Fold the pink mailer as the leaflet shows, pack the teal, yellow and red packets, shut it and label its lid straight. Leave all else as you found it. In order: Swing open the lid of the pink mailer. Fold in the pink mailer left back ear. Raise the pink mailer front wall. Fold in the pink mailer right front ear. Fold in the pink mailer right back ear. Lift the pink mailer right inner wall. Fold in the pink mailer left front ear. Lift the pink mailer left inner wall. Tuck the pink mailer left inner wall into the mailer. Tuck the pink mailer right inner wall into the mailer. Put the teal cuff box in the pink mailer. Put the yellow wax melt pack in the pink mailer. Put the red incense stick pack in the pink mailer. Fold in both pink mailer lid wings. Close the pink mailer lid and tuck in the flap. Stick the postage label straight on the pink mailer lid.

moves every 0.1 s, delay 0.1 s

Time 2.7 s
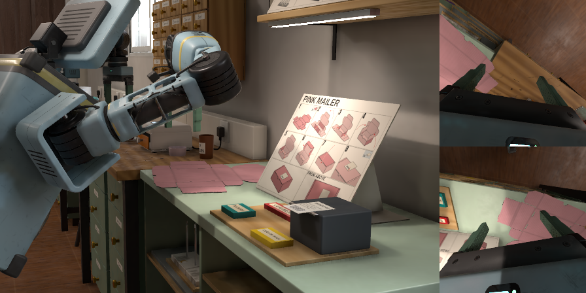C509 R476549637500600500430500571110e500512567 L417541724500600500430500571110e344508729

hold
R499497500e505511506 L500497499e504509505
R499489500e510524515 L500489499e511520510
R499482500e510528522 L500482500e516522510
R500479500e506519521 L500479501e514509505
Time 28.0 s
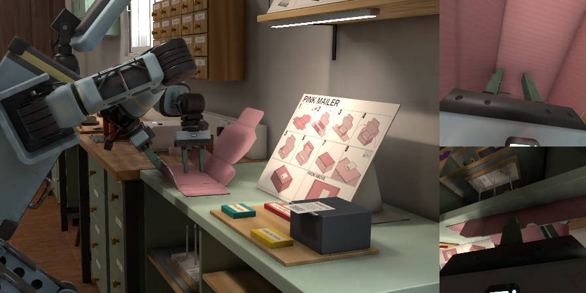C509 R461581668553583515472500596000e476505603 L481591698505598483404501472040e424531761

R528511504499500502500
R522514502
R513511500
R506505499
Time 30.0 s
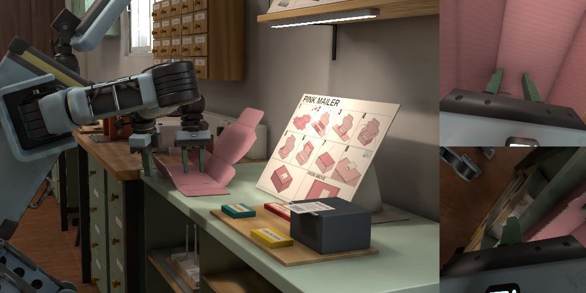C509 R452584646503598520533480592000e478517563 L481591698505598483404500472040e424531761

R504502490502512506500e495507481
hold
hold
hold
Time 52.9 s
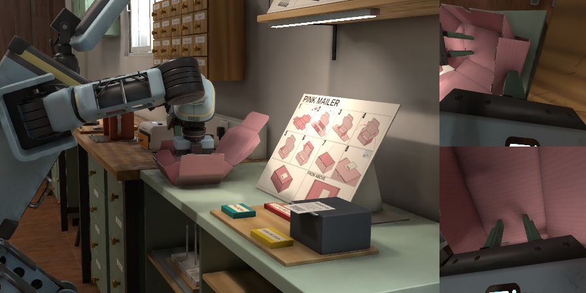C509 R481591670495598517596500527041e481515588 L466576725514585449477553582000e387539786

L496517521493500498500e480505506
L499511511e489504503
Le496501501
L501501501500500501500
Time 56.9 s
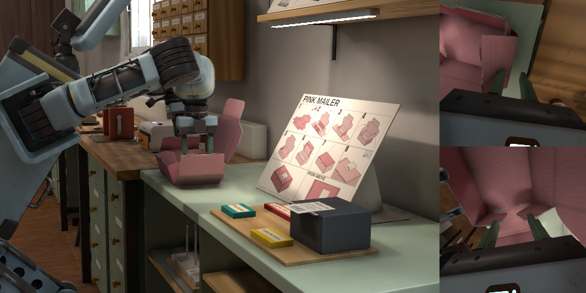C509 R485575657501600500596499527048e478504583 L469571717514599490475514596029e406524776

R498510504500499502489
R498511502
R498510501500500501490
R498512500
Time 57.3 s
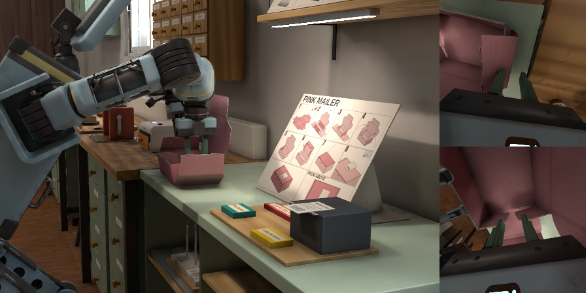C509 R484577658501600500596499527024e478505584 L469571717514599489475514596030e406524776

R499509500
hold
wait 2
L500499492507498502503
L500497484514497504505
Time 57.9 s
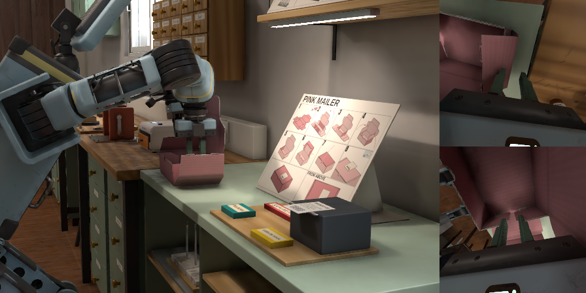C509 R484577658501600501596499527024e478506584 L469571717513599490474513596030e408523774

R499509499 L504497478511498502500
L508498479505499498511
L513502485503500491500
L517507490505500485514
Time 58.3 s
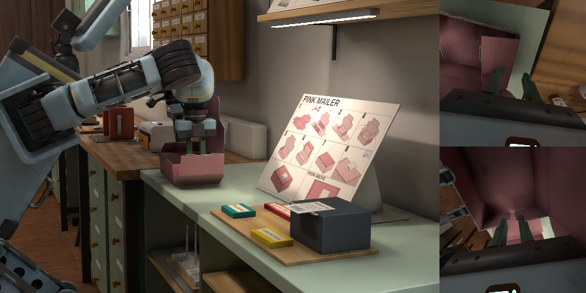C509 R484577659501600501596499527024e478506584 L471569708514599504471500596045e417519767

L515515495506500481500
L511521500506500479514
L506522506506500479500
L503521510506500480500e492510510
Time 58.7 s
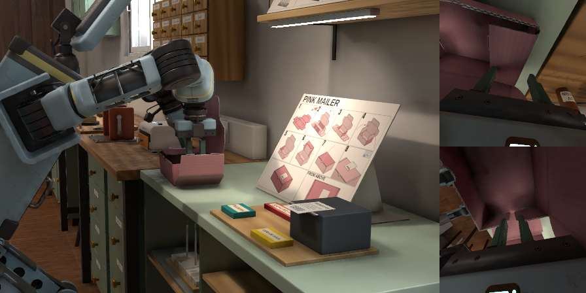C509 R484577659501600501596499527024e478506584 L476576707541590513472500596073e416523768

L502519511505500481500
L502516510505500482483
L501516507505500486500
L501516505503500492463
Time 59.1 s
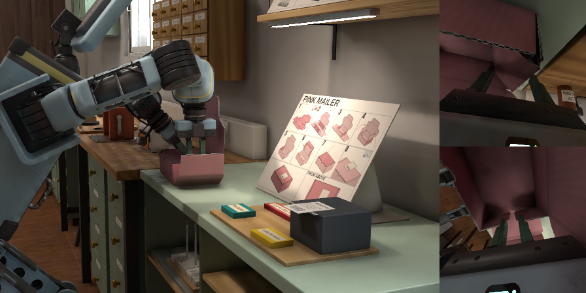C509 R484577659501600501596499527024e478506584 L476583710564575518472501596063e414529771

L501510502502500496500
L501507503501499500470
L500504504
L500501505502499500486
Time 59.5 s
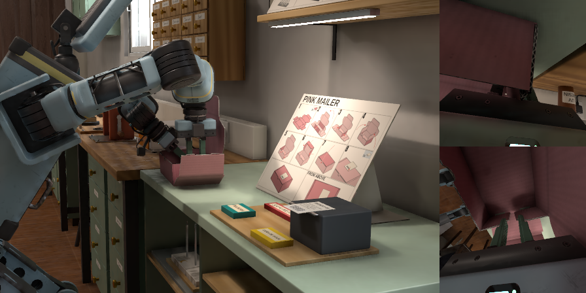C509 R484577658501600501596499527023e478506583 L477586710568571518473502596015e414530771

hold
hold
L501505504
L501510503501500499497
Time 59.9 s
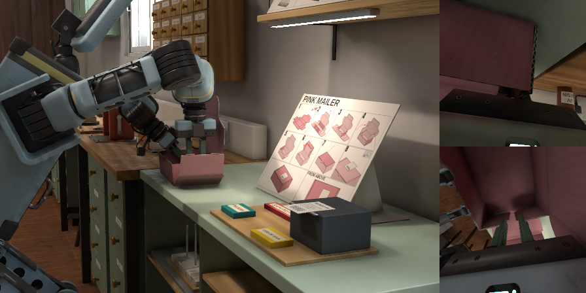C509 R484577658501600501596499527024e478506584 L476586710567571519472501596010e414530771

L501515503501500499497
L501519503
L501520503
L502519503500501500503
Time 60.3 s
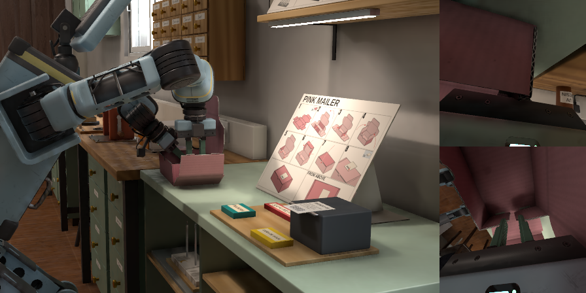C509 R484577658501600501596499527024e478506584 L476586711568571520471500596009e415531771

L502517503501500500495
L502517503501500499497
L503515503501500497497
hold
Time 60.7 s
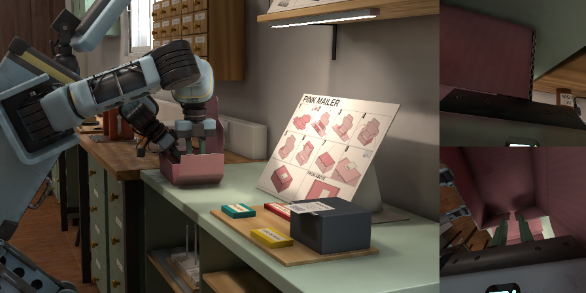C509 R484578658501600501596499527023e478506584 L476587711566573519471501596009e414531771

hold
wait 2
R500496499498501501500 L503511503502500497497
R500484499499499501495 L503509503502501497508
R501470496504490501500e494487485 L503508503
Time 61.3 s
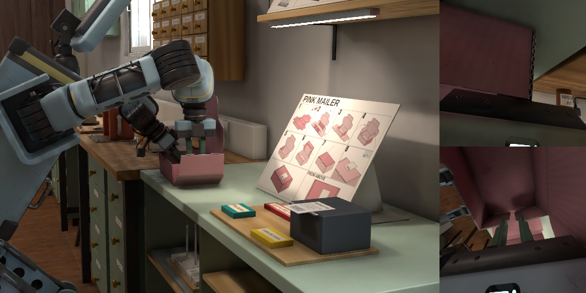C509 R484576658500600499596500527025e478505583 L476587710566573519472501596009e414531771

R504461489508479500488e493490469
R507459479512470500500e493499456 L503508503502500497500
R510463472514464500495
R511476469514464500500
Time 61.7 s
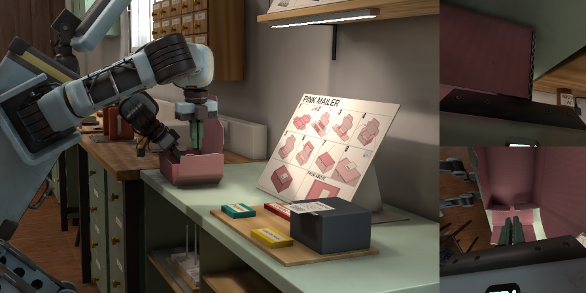C509 R486560652498599513582494557000e474504566 L476587710566573519472500596009e414531771

R511491468514464498500
R511507466515464495500
R511518464517464493500e484535450
R509526471518465491500e483534458
